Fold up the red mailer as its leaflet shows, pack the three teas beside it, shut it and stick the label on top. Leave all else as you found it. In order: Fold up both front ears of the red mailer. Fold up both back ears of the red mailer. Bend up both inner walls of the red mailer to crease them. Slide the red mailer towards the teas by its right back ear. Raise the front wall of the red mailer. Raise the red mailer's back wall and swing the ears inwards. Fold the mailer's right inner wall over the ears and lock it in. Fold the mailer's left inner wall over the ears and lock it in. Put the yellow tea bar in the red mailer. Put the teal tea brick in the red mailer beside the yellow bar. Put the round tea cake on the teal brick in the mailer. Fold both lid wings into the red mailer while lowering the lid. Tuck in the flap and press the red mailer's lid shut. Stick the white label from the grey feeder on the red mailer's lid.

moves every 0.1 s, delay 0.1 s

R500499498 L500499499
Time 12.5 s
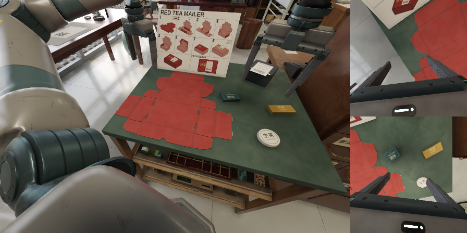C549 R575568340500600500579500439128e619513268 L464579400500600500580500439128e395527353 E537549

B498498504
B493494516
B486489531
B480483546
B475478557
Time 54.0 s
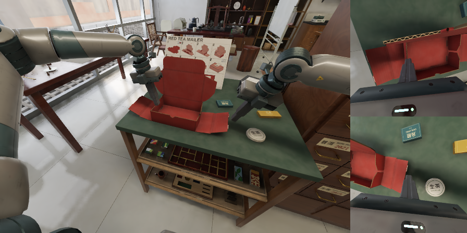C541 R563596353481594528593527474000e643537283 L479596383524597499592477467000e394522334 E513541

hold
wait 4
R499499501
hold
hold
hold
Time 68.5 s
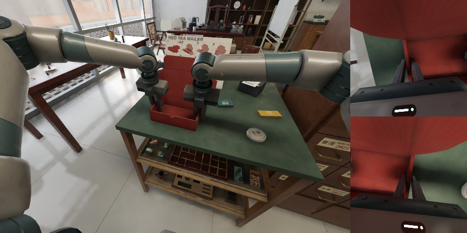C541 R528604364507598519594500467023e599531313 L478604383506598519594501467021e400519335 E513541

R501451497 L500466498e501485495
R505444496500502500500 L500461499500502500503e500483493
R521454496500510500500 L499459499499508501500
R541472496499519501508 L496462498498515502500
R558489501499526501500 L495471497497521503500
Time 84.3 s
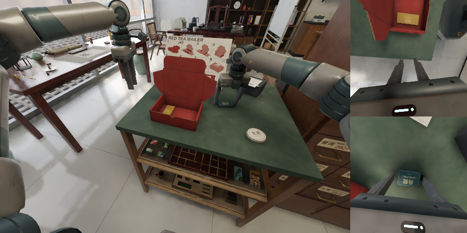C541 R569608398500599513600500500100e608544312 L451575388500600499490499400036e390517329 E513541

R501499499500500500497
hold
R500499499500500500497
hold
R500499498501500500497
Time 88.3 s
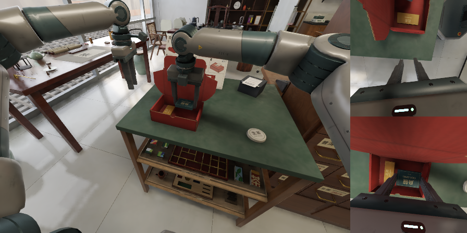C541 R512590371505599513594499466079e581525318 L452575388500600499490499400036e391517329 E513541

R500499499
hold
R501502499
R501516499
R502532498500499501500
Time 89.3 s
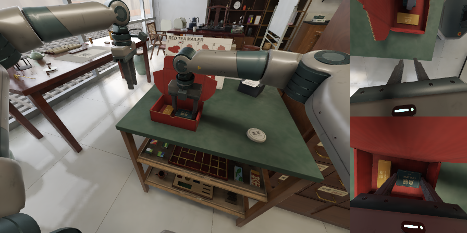C541 R512606371504599513594500467079e583533319 L452575388500600499490499400036e391517329 E513541

R501503499500500500509
hold
hold
R500499499
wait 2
R501486499
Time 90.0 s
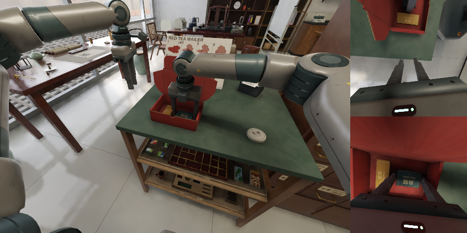C541 R512607371504599513594500467088e583535320 L452575388500600499490499400036e391517329 E513541

R501472499
R501452499
R501441498
R501435494500502500500
R505440488500506500500
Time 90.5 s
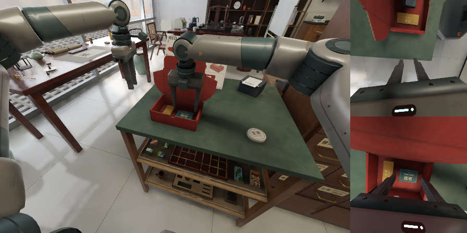C541 R512591371504599513594500467088e582528318 L452575388500600499490499400036e391517329 E513541

R522460480500517500500
R543482475500528500503
R559498474500536500500e546490482
R566504475500538500503e550493480
R567505475499539500500e549495478
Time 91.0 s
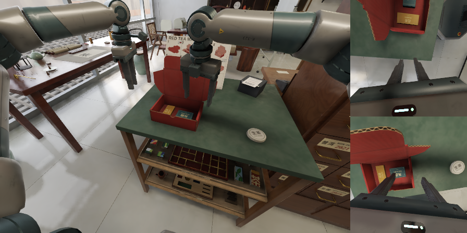C541 R527579363508599511577501437093e592517312 L452575388500600499490499400036e391517330 E513541

R566505475499539500500
R566505475499539500500
R565504475499538499503
R566504475499538499500
R565505475499538500500e543502469
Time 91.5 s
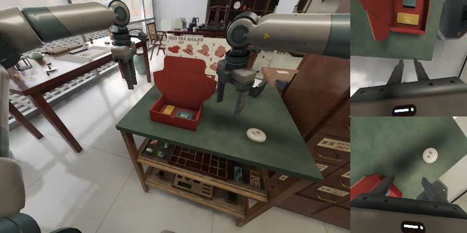C541 R555581352513599504529500404096e614516301 L452575388500600499490499400036e391517329 E513541

R565506475500538500500
R563508475500537500503
R553521479500532499500
R541535483499525499500
R524541490499514500500
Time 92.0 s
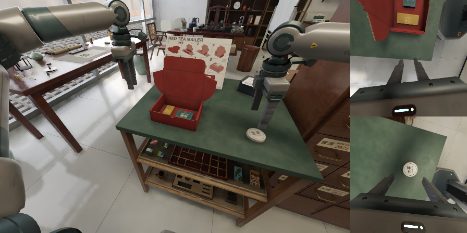C541 R582587343513599497475500403099e633518286 L451575388500600499490499400036e390517330 E513541

R511535495e508517499
R502521498500502500500
hold
R499501499
hold
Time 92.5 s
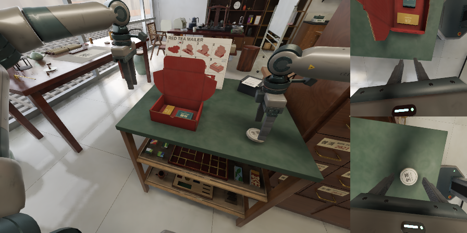C541 R586598341513599495466500406099e638524284 L451575388500600499490499400036e391517330 E513541

hold
R500513499
R499524498501499499497
R499528497
R499521498500500500497
R500512499500500500497
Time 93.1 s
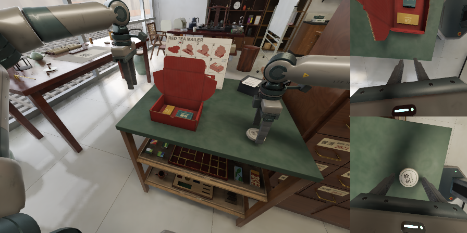C541 R586605341514599496467500406096e638527285 L451575388500600499490499400036e390517330 E513541

R500505499500500500497
R500501499501500500497
R500499499500500500497
R500499499500500500497
hold
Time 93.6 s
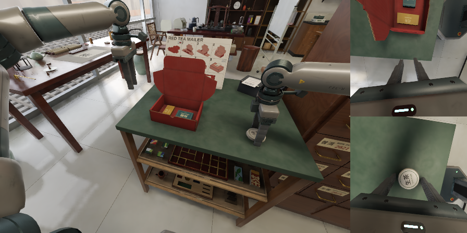C541 R586608340513599496467500406088e638529286 L451575388500600499490499400036e391517330 E513541

R500499499500500500497
hold
R500499499500500500497
hold
R500499499500500500497
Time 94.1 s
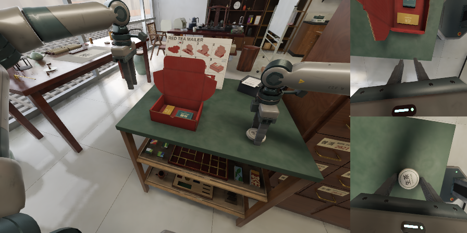C541 R586608340514599495467500406081e638529286 L451575388500600499490499400036e391517330 E513541

hold
R500499499501500500497
hold
R500499499500500500497
hold
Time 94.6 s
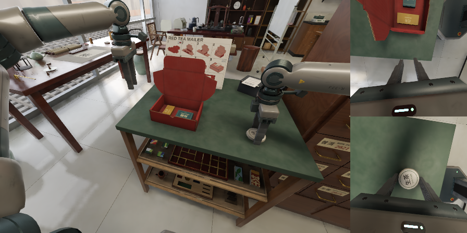C541 R586608340514599496467500406075e638529285 L451575388500600499490499400036e391517330 E513541

R500499499500500500497
hold
hold
R500497499
R500488499
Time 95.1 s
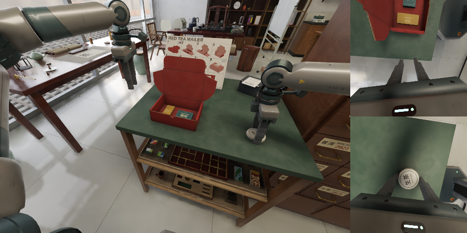C541 R586608340514599496467500406072e638529286 L451575388500600499490499400036e391517330 E513541

R499475500
R494461502500496500500
R485453505500491500500e486476505
R470458511500482500500e476477515
R457469517500474500500e467482525
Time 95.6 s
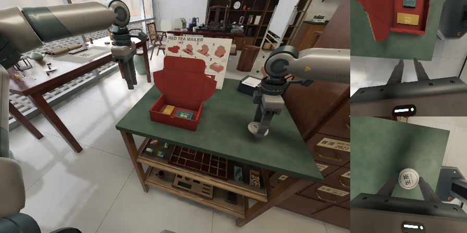C541 R584597341514599496471500404072e636524285 L451575388500600499490499400036e390517330 E513541

R447481521500468500500
R444487523500465500500
R443489523500465500500
R443489522500465500500
R443489522500465500500e456498528
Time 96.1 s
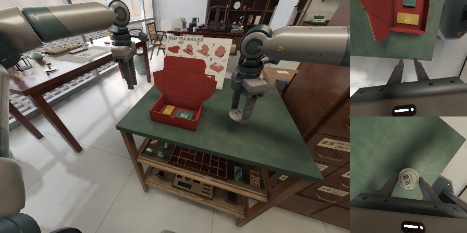C541 R562587350514599502516500401072e621518297 L452575388500600499490499400036e391517330 E513541

R443489522500464500500e455499526
R443489523500464500500e455500524
R443489523501465501500e454502523
R442489523501465501500
R443491522501465501500
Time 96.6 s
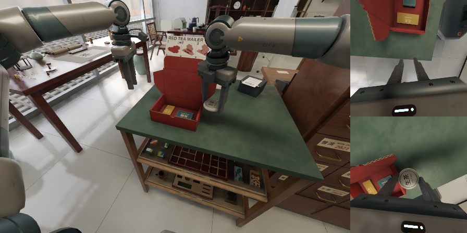C541 R537583361511599508565499424072e601518309 L452575388500600499490499400036e391517329 E513541

R443495521501465500500
R447501520501468500500
R463511514501477500500
R482518507
R496515501
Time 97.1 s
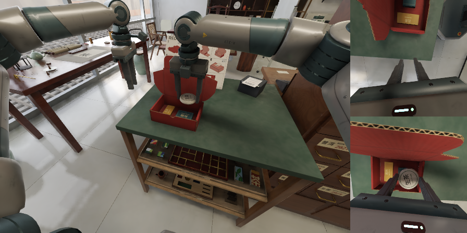C541 R514582370506599513593499463072e582521316 L452575388500600499490499400036e391517329 E513541

R501508499500499501500
hold
hold
hold
R500516499501501500500
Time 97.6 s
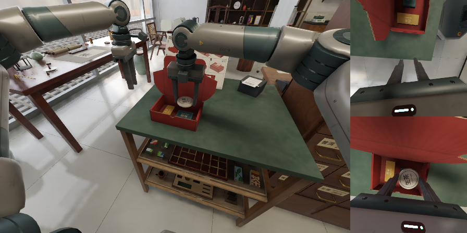C541 R512586371505599513594500467072e581524317 L452575388500600499490499400036e391517329 E513541

R501532499
R501541499
R501536499
R501526499
R500517498
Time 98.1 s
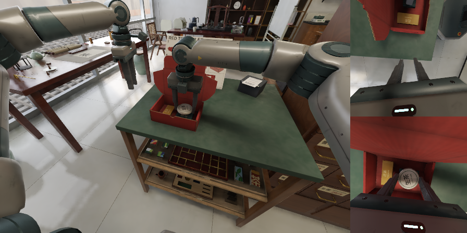C541 R512598371505599513594500466072e582530319 L452575388500600499490499400036e391517329 E513541

R500508499
R501503499500500500511
hold
hold
hold
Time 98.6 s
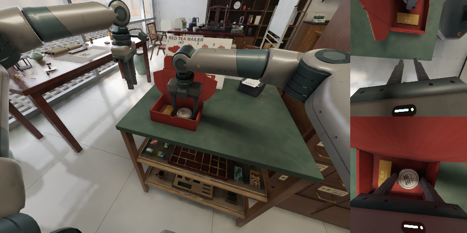C541 R512603371505599513594500466083e583533319 L452575388500600499490499400036e391517329 E513541

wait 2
R501486499 L503495501
R501472499 L506491503
R500453498e496473494 L511486506
R501441497500501501500 L514483508
R506434496500506501500 L515482510
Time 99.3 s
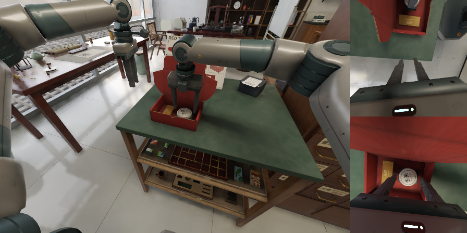C541 R512593371505599514594500466083e582528318 L454572390500600499490499400036e393516330 E513541

R513434494499514501497 L515482510
R522442491498524501500 L515482510499500500500
R530451488498532501494 L515481510
R535460486498537502500 L516481510e528491508
R536465485497539502494 L516481510e529490507
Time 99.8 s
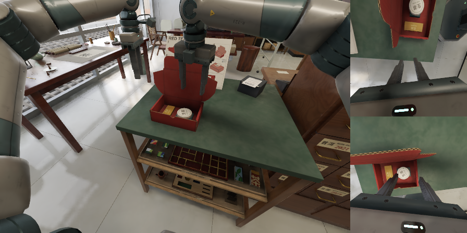C541 R520568368507599510580501439074e584514313 L460565395500600498490498400036e403513334 E513541

R536468485497539502500 L516481510500500501500
R535469485497539502493 L516481510
R534470488497539502500e514482486 L516482510
R532472491497539502494 L517483509
R526477500498539502500 L519484508500500500500
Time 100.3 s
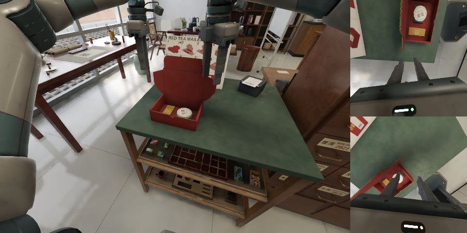C541 R535554363507600502531499405055e592505306 L467557400499600497490497401036e414509336 E513541

R520484509498539502494 L520486507
R513492521499539502500 L522488505499501501500
R507499531499539502494 L522493504
R502507538500539503500 L519502502499500501500
R499513539500537503494 L513511500
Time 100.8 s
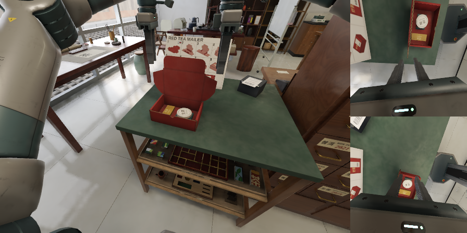C541 R542549370502600496472496404043e590502305 L476552403499600496490496401036e427507338 E513541

R498520529501527502500 L507515499
R498524516501515501500 L503513498
R500518505501506500500 L501507498
hold
hold
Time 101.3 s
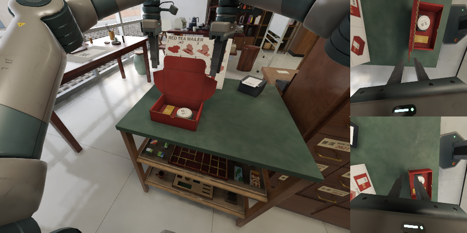C541 R541557380498600496444495417037e584508310 L478557403498600496490496401036e429509340 E513541

hold
hold
R500512498 L500512497e497505502
R500524497501499500493 L500524495500500500494e490510502
R500528497 L499528495e488512502
R500522497500499500494 L500523496500500499494
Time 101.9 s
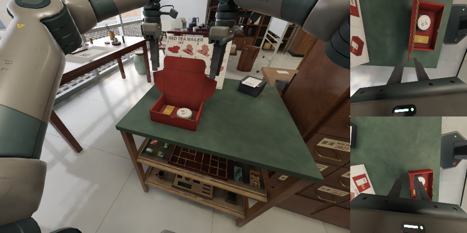C541 R541561380498600496444496417030e586510311 L478561403498600496490496401030e427511340 E513541

R500512498 L500512497
R500505498500500500476 L500504497500500500476
hold
L500499499
hold
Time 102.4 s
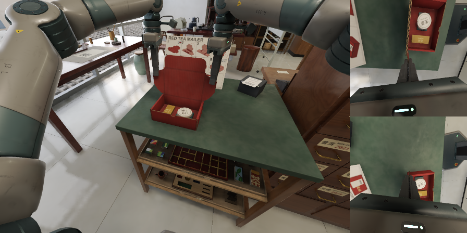C541 R541567380498600496445496417002e588512311 L478567402499600496490496401002e424513340 E513541

R500499497500502500500 L500499498500497500500
R496499491500515499500e500494497 L499499490500485501500
R492499485500529499500 L499498482500471502500
R488499483500539499500 L500498479500462502500
R488498486499542498500 L503498481500458502500e496491494
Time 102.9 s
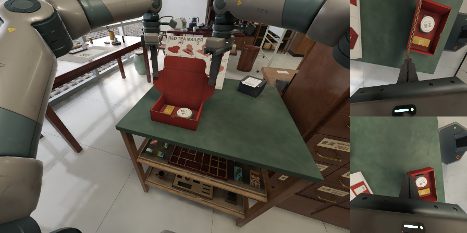C541 R539567377499600497429497430002e589510310 L478567398499600496511496401002e421512339 E513541

R487498490499543498500 L506499484500457502500e501490495
R487499494499543499500 L508498486500457502500e504490496
R486499495500543499500 L509498487500457502500e506491497
R486499496500542499500 L510498488500458501500e506491497
R486500495504540498500 L510500487503460500500e498490494
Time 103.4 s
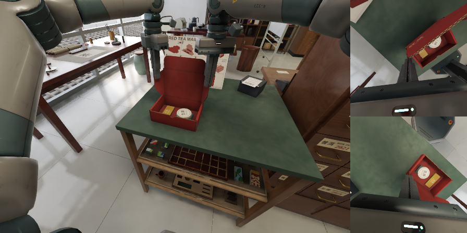C541 R534567373499600496401498487002e587505308 L480567393499600497569498427002e419507337 E513541

R486502493507537497500 L508501484506463498500e488489491
R486504489512531497500 L506504482510468495500e477489487
R487507486515525497500 L503506480512474493500
R488511482519516496500 L498510478516484491500
R490515479523508494500 L494515476520492491500
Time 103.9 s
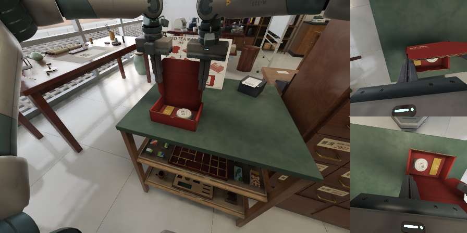C541 R528569370504599511407500536002e585496303 L483569386504599512595500469002e411502331 E513541

R491520477525502493500e493467475 L492520476522498491500
R493523477524500492500 L492523477522500491500
R494525480521500493500 L494524480520500492500
R495524483517500494500 L495523483517500493500e473512489
R497518489510500497500 L498517489509500496500
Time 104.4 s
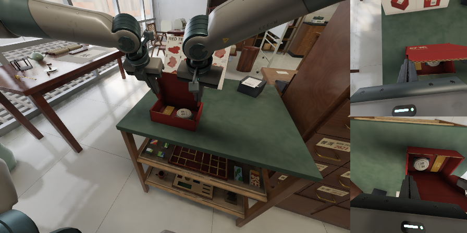C541 R524576362516586548408496539002e581481293 L480576378517586547596496472002e390503322 E513541

L500510494503501498510
L501504498498500500506
L501502499
R501503499498499501500 L501499500498500501500
L500496498499500500506
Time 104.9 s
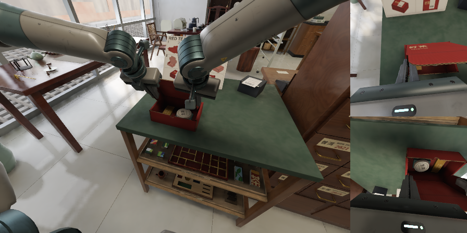C541 R524579360519582554408495538002e575478290 L479580375520583552596495472006e386505320 E513541

L497485490
R501503499 L492472484499501501500
R500507497502500500500 L478469486494506506500
R499513495507500498500 L467473493489513512504
R499518494511500496500 L468478495486520515500
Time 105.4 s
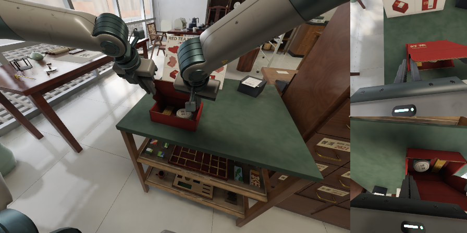C541 R523580359519580557408495538002e575478290 L474572372518586548595497468016e382503316 E513541

R499520494511500496500e471503507 L479480491486527516508e502494497
R500519495510500497500e472505508 L493480486488531516500
R500517496508500497500 L501481484490533516509
R500512497505500499500 L506483485491534515500
R501507498501500500500 L510486489492534513510
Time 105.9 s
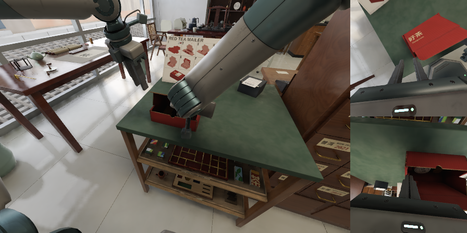C541 R523587357524566571407494536002e562478292 L468563367512596524572508431033e383500314 E513541

L516490494493535511500
L522494498494535509512e530497520
L527496502495536507500e534499522
L530498504495536506511e536501523
L532500506495537505500e538505524
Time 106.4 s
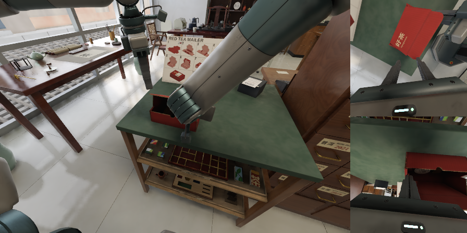C541 R523587357524565572407494536002e560479293 L476560366506599510526508404066e394498321 E513541

L533502507496537505512e540506524
L532508507496536505500e539510524
L530515506496533505512e537513523
L521522504497523503500e524514518
L511524502499512501500
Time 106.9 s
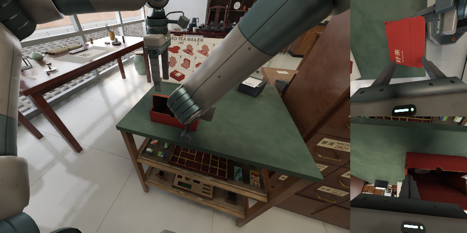C541 R523587357524565572407494536002e559479292 L489563369501600500472500404090e411501331 E513541

L503517500
R500503500497500501510
R500502500497500501506
R500498498
R496487488499500500504
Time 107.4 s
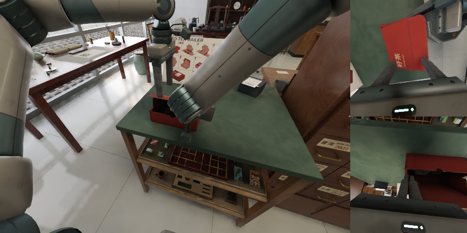C541 R523588357523566571407494536006e560479293 L490569369501600499466499406090e413505334 E513541

R496477476499500500508
R510474473491496499500e528479474
R528478477482491497500e556482472
R534486488476483495500e568493479
R528491498474478494504e569509494
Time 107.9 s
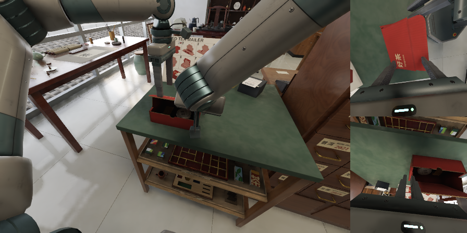C541 R527580349521575563405501531014e568472285 L491569369501600500466500406090e414504334 E513541

R518495505475474493500e559522507
R512497509476472492504
R509499511479469493500 L500500499
R508500512481467494506
R506501513484465497500
